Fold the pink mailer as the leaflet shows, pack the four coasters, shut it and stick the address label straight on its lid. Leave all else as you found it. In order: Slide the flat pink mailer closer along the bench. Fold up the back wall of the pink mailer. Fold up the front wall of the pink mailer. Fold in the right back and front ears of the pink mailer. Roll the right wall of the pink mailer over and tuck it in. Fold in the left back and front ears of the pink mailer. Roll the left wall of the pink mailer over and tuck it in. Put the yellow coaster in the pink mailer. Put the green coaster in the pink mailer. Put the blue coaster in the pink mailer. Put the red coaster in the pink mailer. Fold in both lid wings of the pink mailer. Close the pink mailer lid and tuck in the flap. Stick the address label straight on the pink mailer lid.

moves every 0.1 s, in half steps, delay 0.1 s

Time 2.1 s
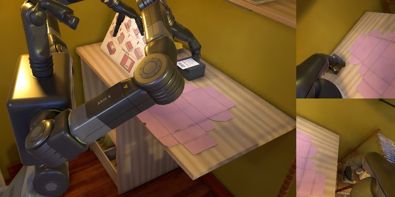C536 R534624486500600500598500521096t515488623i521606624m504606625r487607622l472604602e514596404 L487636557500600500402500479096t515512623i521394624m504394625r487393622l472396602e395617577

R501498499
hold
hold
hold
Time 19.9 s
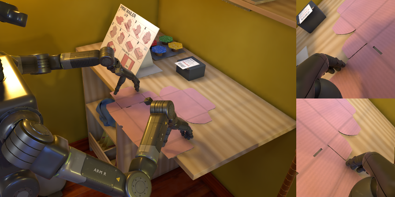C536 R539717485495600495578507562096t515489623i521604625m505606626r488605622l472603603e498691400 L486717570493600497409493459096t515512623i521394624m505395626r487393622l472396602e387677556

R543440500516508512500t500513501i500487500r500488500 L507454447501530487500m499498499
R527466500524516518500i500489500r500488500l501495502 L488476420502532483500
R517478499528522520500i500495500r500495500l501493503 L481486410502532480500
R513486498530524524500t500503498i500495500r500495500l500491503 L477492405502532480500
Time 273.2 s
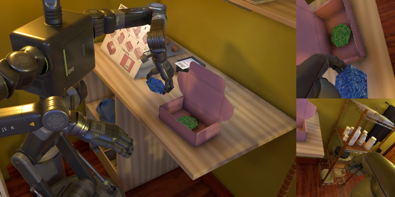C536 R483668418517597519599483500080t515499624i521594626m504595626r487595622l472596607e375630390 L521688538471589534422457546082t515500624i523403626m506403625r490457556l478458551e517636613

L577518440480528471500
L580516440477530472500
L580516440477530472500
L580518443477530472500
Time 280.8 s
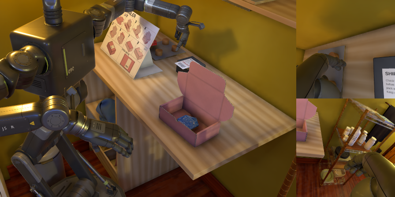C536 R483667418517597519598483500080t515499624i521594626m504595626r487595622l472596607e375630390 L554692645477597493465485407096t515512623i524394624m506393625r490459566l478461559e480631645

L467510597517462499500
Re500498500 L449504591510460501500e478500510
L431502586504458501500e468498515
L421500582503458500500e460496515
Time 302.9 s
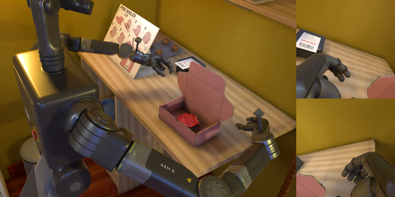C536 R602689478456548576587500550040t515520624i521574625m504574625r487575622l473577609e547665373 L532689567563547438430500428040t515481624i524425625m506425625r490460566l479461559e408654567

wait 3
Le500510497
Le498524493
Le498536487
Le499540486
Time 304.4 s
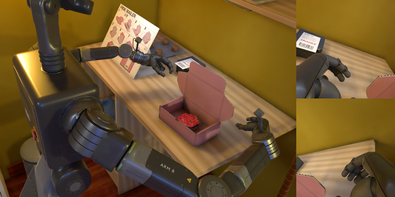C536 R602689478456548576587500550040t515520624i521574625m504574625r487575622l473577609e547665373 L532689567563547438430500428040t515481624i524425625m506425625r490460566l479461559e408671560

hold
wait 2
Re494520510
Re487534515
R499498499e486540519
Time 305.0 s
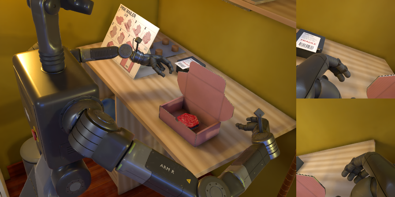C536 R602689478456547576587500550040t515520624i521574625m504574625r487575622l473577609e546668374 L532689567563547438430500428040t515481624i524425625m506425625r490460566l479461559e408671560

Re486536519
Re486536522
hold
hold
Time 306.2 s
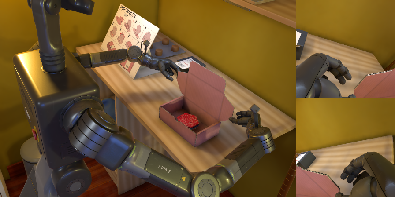C536 R596691490446544572580500560026t515527624i521567625m504568625r487566622l472571609e544676388 L542691559555544429421500439026t516474624i524433625m506433625r490460566l479461559e419676557

R477498523t500504500i500495500m500496500r500494500l500495500 L517496469t499496500i500505500m500505500
R486498509t500504500i500495500m500496500r500494500l500495500 L506496484t499496500i500505500m500505500
Rt500504500i500495500m500496500r500494499l500495500 Lt500496500i500505500m500505500
Rt500504500i500494500m500496500r500494499l500494500 Lt500495500i500505500m500505500
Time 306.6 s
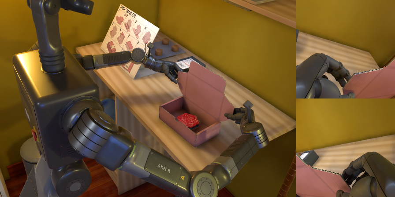C536 R592691494446544571580500560015t515532624i521560626m504563625r487559622l472564609e543677390 L546691554554544429420500439015t515469624i524439625m506439626r490460566l479461559e423677556

Rt500505500i500494500m500495500r500494500l500494500 Lt500495500i500505500m500505500
Rt500505500i500494500m500495500r500495500l500494500 Lt500495500i500505500m500505500
Rt499505500i500494500m500495500l500494500 Lt500495500i500506500m500505500
R498498496500502500500t499505500m500495500 L497498497500498500500t500495500i500505500m500505500
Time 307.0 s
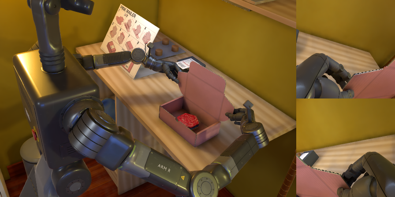C536 R592691494446544571580500560004t515537625i521554626m504557625r487552622l472557609e543677390 L546691554554544429421500439003t515464625i524445626m506445626r490460566l479461559e423677556

R494500495500514500500t500500499i500498499m500495500 L494500495500484500500t500495500m500501500
R487500491500528500500t500502499i500498499m500498500l501498500 L489500488500470500500t500494498i499503499m500502498r500500499
R481500488500538500500t500509498i500493498r500496500l500495500 L485500481500464500500t501489496i498505498m500505497r500500497l500499498
R480498490500540500500t501515496i499491497m500500499 L486498477500464500500t501486494i498507496m499508495l501500497
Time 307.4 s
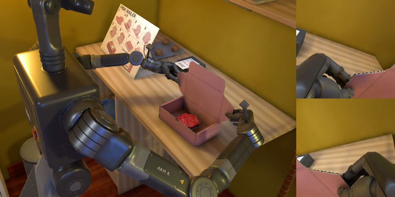C536 R591691493457544579588500548000t515538625i521552626m504554626r487550622l472552610e541678382 L545691553564544438431500428000t515461625i524448626m506446626r490460565l479461559e418676557

R480500493500538500500t501517494i499489496m501497498 L490498478500462500500r500500497l501500497
R477500496500538500500m501495497 L492498479501460499500r500500497l501500498
R476498497501540501500t501514495 L492498479500458497500i498506498r500500497l500500498
R476498500503540500500m500494497 L493498478499458499500m500509496r500500497l500500498e517580418
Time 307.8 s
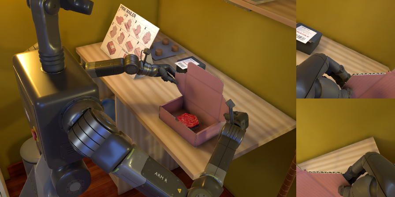C536 R589691492475545586596500527000t515541624i522552626m504555626r487547621l472549609e539679376 L543691551576544453448500415000t514460624i524448625m505446625r490460562l479461556e416685551

R476498503503542500500 L493498478499458499500e526572416
R476496503500542500500 L494498476500458500500t503489496r500499497l500499498e535566413
R475496504501542501500 L496498475500458500500e541560408
R476498506501542501500 L500498473500458500500e548552407
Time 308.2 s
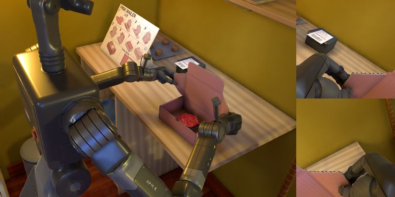C536 R586691491502545589600500498000t515541624i522553626m504555625r487547621l472549609e525695382 L542691549587544479476500403000t514460624i523448625m506445626r490459558l479460553e421701532

R476498508501542501500 L501498474499458499500t503489496m500510495r499499498l500499498e550542408
R478498510500542500500t502513495i498487495 L503500473499458499500e553534411
R478498510500542500500e446532570 L503500473500458500500e552522426
R478500510500544500500e463520563 L506500473500458500500r500498499l500499499e554510446
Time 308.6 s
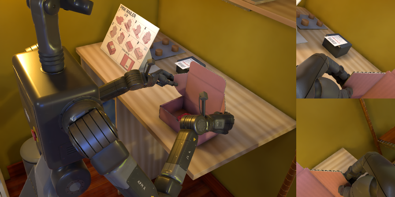C536 R584691492523544587597499474000t515541624i522553627m504555625r487546621l472549609e516702391 L541691547590544500500500400000t515460624i523447626m507446625r490459556l478459551e427707520

R478500510501542501500e476508557 L506500476500458500500e553502464
R478500513501542501500e486502555 L506500476500460500500e555496474
R485498511501530501500e492498542 L506500481500470500500e543494482
hold
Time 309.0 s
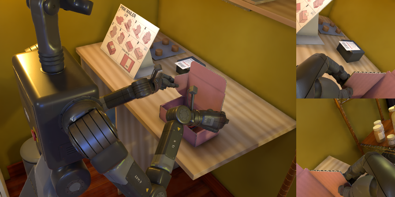C536 R581691492546544577586500449000t515541624i522553626m504555625r487546621l472549609e511705402 L542691544587543524526500404000t515460624i523447626m507446625r490457556l478458550e436708512

L503500497499496501500
hold
hold
Rt501508497i499492497m500496498 L501500496t502493498i499505498m499506497
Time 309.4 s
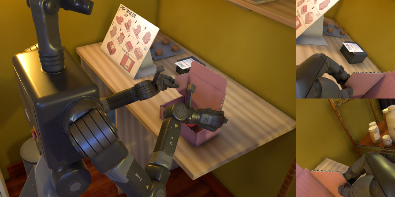C536 R581690493549543576584500446000t515541624i522553626m504555625r487546621l472549609e510705404 L542691543586543527530500405000t515460624i523447626m507446625r490457556l478458550e439707511

Rt500501500i500499500m500499500r500501500 Lt500499500i500501500m500501500
Rt500499500i500501500m500501500l500501500 Lt500501500i500499500m500499500
Rt500499500i500501500m500502500r500502500l500502500 Lt500501500i500499500m500499500
Rt500498500i500501500r500503500l500503500 Lt500502499i499498499m500498499
Rt500498500i500505501m500503500r500504500l500503500 Lt500503500i499498500
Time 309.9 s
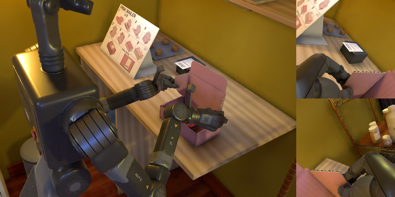C536 R581690493548543576584500446002t515539625i522555627m504557626r488546620l472549609e510705404 L542691543586544527530500405002t515461624i524445626m507444626r490457556l478458550e439707511

Rt500493500i500508499m500507500r498514502l500511501 Lt500507500i500492499m500493499r500502502l500501502
Ri500510497m500505500r498519502l500513500 Li500492499m499494499r500501504l500501503
Ri499510496r500516501 Lt500504501i500493499m499495500r500503504l501502506
Ri499508497r502510500 Li500498500r500501506l501501503
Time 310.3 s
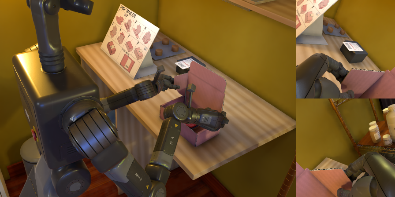C536 R581691493548544576584500446015t515533624i522562626m503564626r486558621l472560610e510705404 L542691543586544527530500405015t515467624i523438625m507436625r490458558l478459552e439707511

R494498500t500499500i499500501m501498499r501500500 L497496495i500501500m499501499r500500504
R485496505500494500500i500496502r500497500e508498491 L501494484500504500500m499502499r500500504l500500502e499496513
R475496510500490500500i500494501r500496500e513496485 L503494473500506500500m499503499e499498510
R471494512499488499500m500497499e519494482 L504494469500508500500i500502501m500504500r500500502e500498506
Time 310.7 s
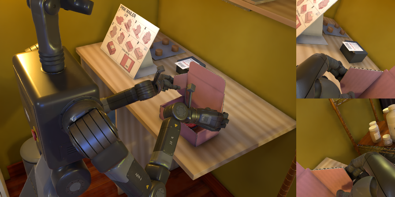C536 R580691494548544576585500447019t515532624i521566625m504565626r487565622l472564609e511704404 L542691542586544526529500404019t515468625i523436625m506434625r490459563l478460556e439707511

R471494514500486500500e516494485 L505494464500510500500m500505499l500500502
R477494517500482500500m500497499e515494486 L508494467500514500500r500500501
R480494520500480500500i500497500m500497499e512494487 L514496469500520500500i500503499m501504499
R483496522500478500500e513494488 L518498476500522500500i500504499l501500501
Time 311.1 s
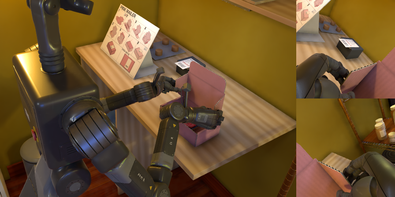C536 R575690496541544580589500455018t515531624i521565626m504563625r488563621l472564609e514703401 L543690536587544521524500403017t515468625i524435626m506437625r490460566l478460559e439707512

R485498514500480500500i500495499m499500500e508496485 L512498484500520500500i500505498m501500500
R489498488m500501501e496504475 L486498495501514499500l501501501
R496498459500494500500i500493498e492506458 L459496507i500506498m500498501
R508498440500496500500 L442498520500504500500
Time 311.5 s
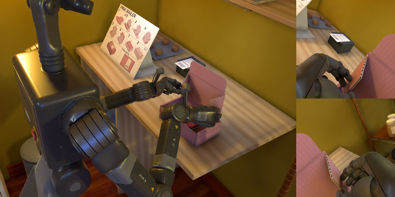C536 R572690499531544584594500465017t515531625i521564626m504562625r488563621l472564609e515703398 L546690533589544510512500401016t515469625i524436626m507439625r490460566l479461560e437707514

R519498437501494499500i500496499 L442496532500506500500
R529500440500488500500 L450498541500512500500
R537502450500482500500i499500500 L462500549500520500500i499500500e430480564
R545498465500472500500i500503501 L476500554500528500500i500498501e430464579
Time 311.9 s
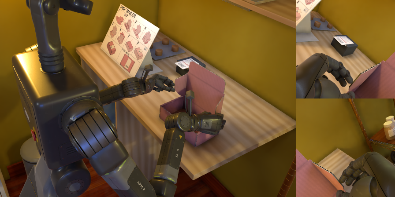C536 R575690488527544586595500470015t515531625i521559625m504562626r488563621l472564609e516702386 L535690538590544506507500400014t515468625i524441624m507438625r490460566l479461560e425707520

R551500476500464500500 L486500557500536500500i500497501
R554498481500460500500 L493500558500540500500
R554502484500458500500 L498500557500542500500
R552500490500458500500 L503498554500542500500
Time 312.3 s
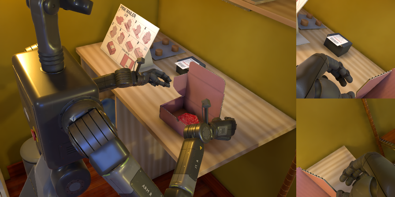C536 R583690483509544589600500490016t515531624i521562626m504562626r488563621l472564609e525693373 L532691547589544487486500401016t515468625i524438625m507438625r490460566l479461560e412699535

R548498497500460500500 L510498549500540500500
R540498503500464500500 L514498539500536500500
R533498508500466500500e566398495 L516498530500532500500
R530500508499472499500e556410507 L517498523500528500500
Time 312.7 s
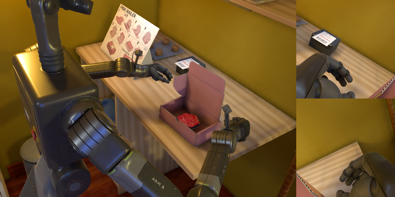C536 R591690482485544589599500516016t515531624i521562626m504562626r488563621l472564609e538676366 L534691555583544465461500408016t515468625i524438625m507438625r490460566l479461560e406685550

R529496507499476499500 L517498520500524500500
R525498508499480499500 L516498515500522500500
R519496512500480500500 L514496515500522500500
R512498513500480500500 L513498509500522500500
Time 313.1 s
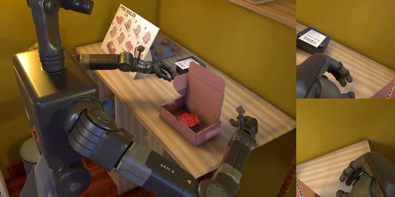C536 R596690484471544585595500532016t515531624i521562626m504562626r488563621l472564609e546663368 L537691559576544451446500416016t515468625i524438625m507438625r490460566l479461560e408673558

R509498514500480500500 L513496509500518500500
R508496512500482500500 L513498506499516501500
R505498512500482500500 L512498505499516501500
R504498514500482500500 L514498505501518501500
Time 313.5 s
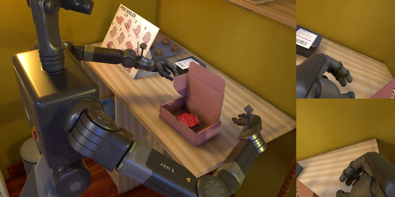C536 R598690486460544581590500544016t515531624i521562626m504562626r488563621l472564609e546668376 L540691560569544442436500423016t515468625i524438625m507438625r490460566l479461560e412662564

R499498526500474500500 L525498496501524501500e537514495
R493498534500470500500 L532496485500530500500e549540484
R492496527501476499500 L524496482499526499500e540534485
hold
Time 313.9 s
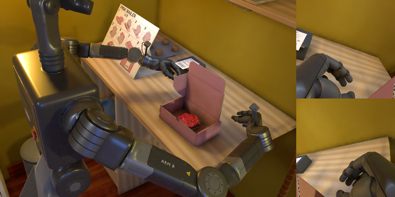C536 R598690491448544573582500558016t515531624i521562626m504562626r488563621l472564609e547669386 L544691560559544433425499434016t515468625i524438625m507438625r490460566l479461560e419662565

hold
R496496496500500500500 L496494496501500499500
L497496497
hold
